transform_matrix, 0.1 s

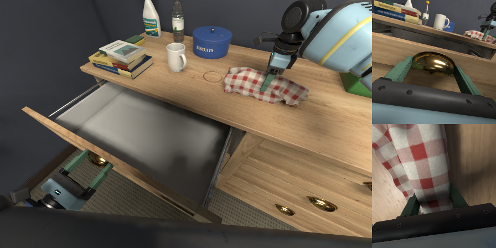R 681 -268 886, 0 1 -100, 92 -38 0, 55. L 360 297 799, 92 -39 0, -39 -92 0, 92. Base. Head 4 53. Camera 219 5 1200, 61 5 -79, 7 -100 0
right matrix: 0.380 0.925 0.002 0.681 0.925 -0.380 0.010 -0.268 0.010 -0.002 -1.000 0.886; gripper: 0.055
left matrix: 0.003 -0.386 0.923 0.360 0.002 -0.923 -0.386 0.297 1.000 0.003 -0.002 0.799; gripper: 0.092
base: 0.000 0.000 0.000
head: 0.074 0.917

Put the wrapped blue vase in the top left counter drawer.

right matrix: 0.380 0.925 0.000 0.680 0.925 -0.380 0.006 -0.268 0.006 -0.002 -1.000 0.906; gripper: 0.045
left matrix: 0.009 -0.384 0.923 0.360 0.003 -0.923 -0.384 0.300 1.000 0.006 -0.007 0.797; gripper: 0.082
head: 0.074 0.916
